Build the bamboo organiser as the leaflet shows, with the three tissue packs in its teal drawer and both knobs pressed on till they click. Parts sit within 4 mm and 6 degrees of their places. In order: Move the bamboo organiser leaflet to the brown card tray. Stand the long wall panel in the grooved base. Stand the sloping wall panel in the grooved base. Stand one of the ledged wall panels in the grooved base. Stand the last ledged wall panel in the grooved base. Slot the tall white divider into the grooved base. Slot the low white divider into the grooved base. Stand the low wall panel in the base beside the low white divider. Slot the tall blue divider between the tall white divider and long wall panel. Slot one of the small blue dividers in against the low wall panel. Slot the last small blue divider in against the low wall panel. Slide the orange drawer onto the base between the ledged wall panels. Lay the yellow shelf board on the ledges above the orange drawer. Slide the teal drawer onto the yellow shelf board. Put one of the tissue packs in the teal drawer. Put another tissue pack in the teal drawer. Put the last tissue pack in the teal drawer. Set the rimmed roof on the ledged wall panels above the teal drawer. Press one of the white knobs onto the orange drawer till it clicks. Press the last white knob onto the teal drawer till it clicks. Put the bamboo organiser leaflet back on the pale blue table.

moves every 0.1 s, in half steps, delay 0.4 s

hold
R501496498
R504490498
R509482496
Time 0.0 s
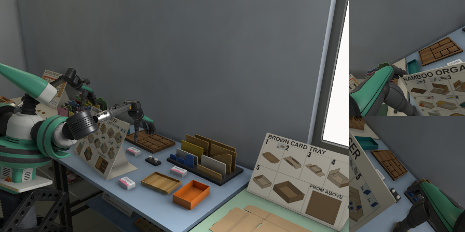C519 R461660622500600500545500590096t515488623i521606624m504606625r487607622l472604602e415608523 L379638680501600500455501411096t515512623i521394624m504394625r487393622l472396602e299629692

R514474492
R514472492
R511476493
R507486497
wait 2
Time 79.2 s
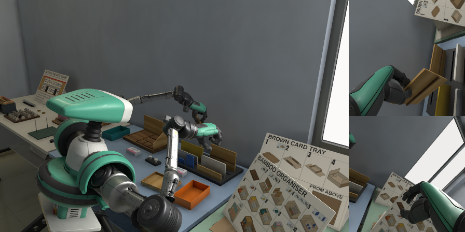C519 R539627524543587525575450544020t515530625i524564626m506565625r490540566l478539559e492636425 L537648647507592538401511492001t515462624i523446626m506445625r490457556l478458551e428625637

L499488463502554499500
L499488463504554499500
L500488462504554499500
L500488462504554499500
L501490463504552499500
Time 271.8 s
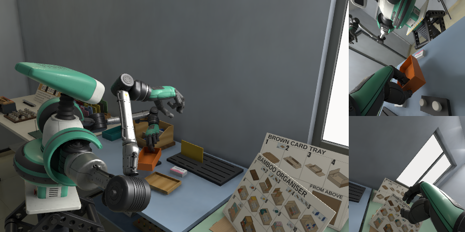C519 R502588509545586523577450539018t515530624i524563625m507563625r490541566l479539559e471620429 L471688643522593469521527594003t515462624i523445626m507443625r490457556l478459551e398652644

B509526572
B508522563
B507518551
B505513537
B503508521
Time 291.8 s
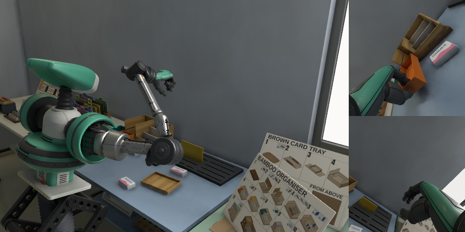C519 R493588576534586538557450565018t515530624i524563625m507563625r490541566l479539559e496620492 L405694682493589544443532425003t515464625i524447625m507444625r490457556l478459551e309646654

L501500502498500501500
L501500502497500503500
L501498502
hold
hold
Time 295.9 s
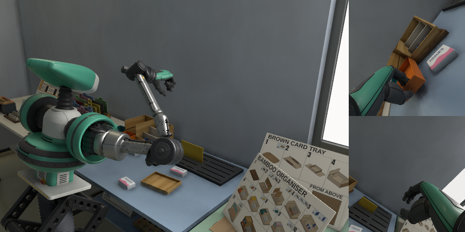C519 R493588576534586538557450565018t515530624i524563625m507563625r490541566l479539559e496620492 L411696685494591542437529428003t517464625i525446625m506445625r490457556l478459551e314649655

L499500511
L500498508500502500500
hold
hold
Lt502482494
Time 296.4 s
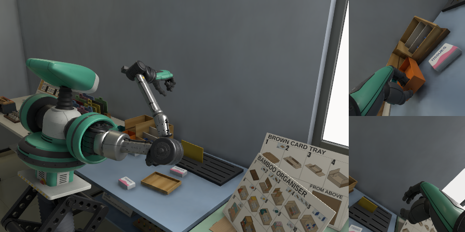C519 R493588576534586538557450565018t515530624i524563625m507563625r490541566l479539559e496620492 L411696688495591542435529430003t517464625i525446625m506445625r490457556l478459551e312647655

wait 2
L502500506502504499500
L504500514502506499500
L507500525500508500500
L513498534500510500500
L524500543502512499500
L533500547502510499500e523504510
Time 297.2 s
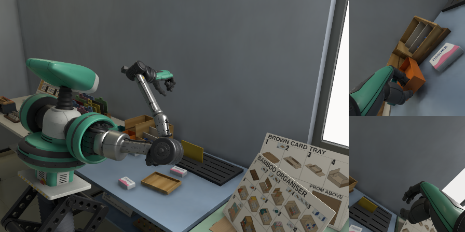C519 R493588576534586538557450565018t515530624i524563625m507563625r490541566l479539559e496620492 L411696690496590542434529431003t516464625i525446625m506445625r490457556l478459551e312646655

L542500551501506498500
L547500552503504497500
L551504551
L550500549503500497500
L544500542
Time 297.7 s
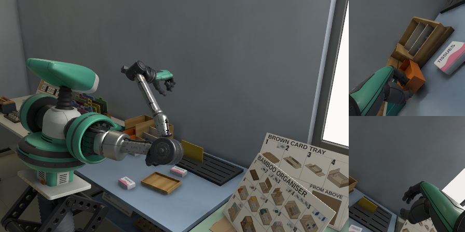C519 R493588576534586538557450565018t515530624i524563625m507563625r490541566l479539559e496620492 L416696699499590543428529437003t516464625i525446625m506445625r490457556l478459551e314646656

L536500536503500497500
L526500526
L517498518
L511498510501500498500
L508500506
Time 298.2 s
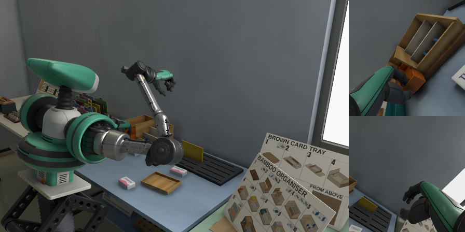C519 R493588576534586537557450565018t515530624i524563625m507563625r490541566l479539559e496620492 L428697711501590544428531438003t516464625i525446625m506445625r490457556l478459551e326652659

hold
Lt501482493m499506496
L500498500
hold
hold
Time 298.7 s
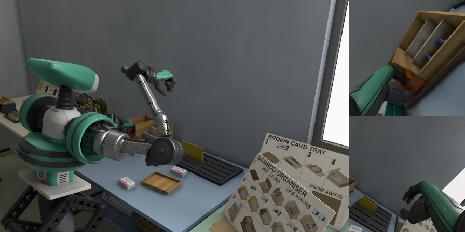C519 R493588576534586538557450565018t515530624i524563625m507563625r490541566l479539559e496620492 L432697716502589545428533438003t516464625i525446625m506445625r490457556l478459551e331653659

hold
Lt501487496i497509496m500505498
Lt500495499i499503499m500502499
Lt500501500i500499500m500499500
Lt500501500m500499500
Lt500501500i500498500m500498500
Lt500502500i500498500m500498500
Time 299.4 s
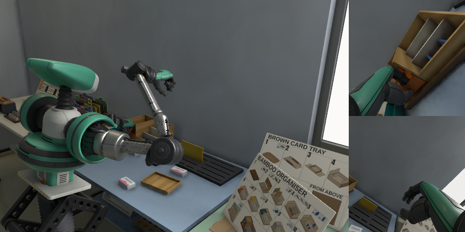C519 R493588576534586538557450565018t515530624i524563625m507563625r490541566l479539559e496620492 L433697716502589545428533438003t516463624i524446625m506444625r490457556l478459551e331653659

Lt500505500i500493500m500494500r500501501l500501501
Lt500509499i500489500m500491500r500501502
Lt500506499r500500505l500501504
Li499495500r500501504
Lr500501507l501501506
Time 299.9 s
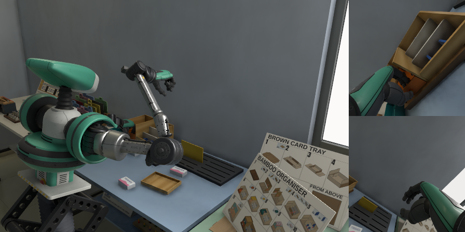C519 R493588576534586538557450565018t515530624i524563625m507563625r490541566l479539559e496620492 L433697716502589545428533439010t515467625i524443625m506441625r490457556l478459551e331653659

hold
Lr500501504l501501504
hold
hold
L500492500
